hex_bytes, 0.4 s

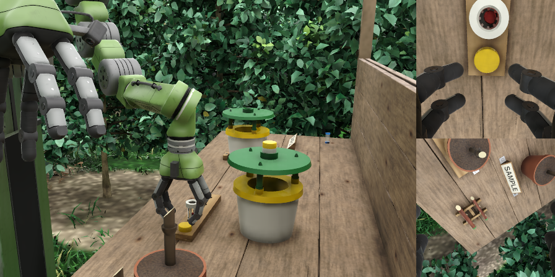R -167 101 391, 16 93 -34, 71 -35 -61, 126, tips 18 -74 147, 18 74 147, -18 74 147, -18 -74 147. L -58 389 839, -1 100 0, 95 1 -30, 44, tips 19 30 147, 18 -30 147, -18 -30 146, -18 30 147. Base. Camera 453, 0 25 97, 100 0 0

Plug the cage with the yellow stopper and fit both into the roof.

8008008008008008000008008008008008008008008008008008008007FD80496F800800800A5E800800800800800800800800800800800800800800800
